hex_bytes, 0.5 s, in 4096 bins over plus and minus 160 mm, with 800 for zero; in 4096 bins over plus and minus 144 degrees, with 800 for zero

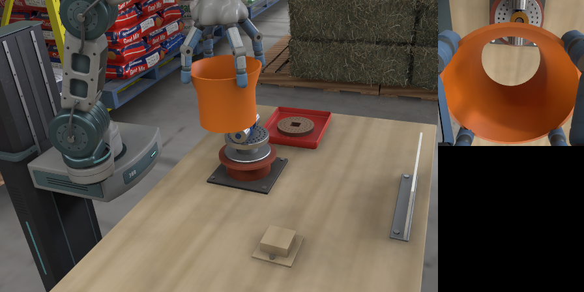R -14 303 884, 0 100 0, 40 0 -92, 150, tips 0 -85 158, 85 0 158, 0 85 158, -85 0 158. Base. Camera 605, -4 48 87, 100 8 0

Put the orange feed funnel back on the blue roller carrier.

AB964280A80280278F274800800800800800800800800800800800800800800800
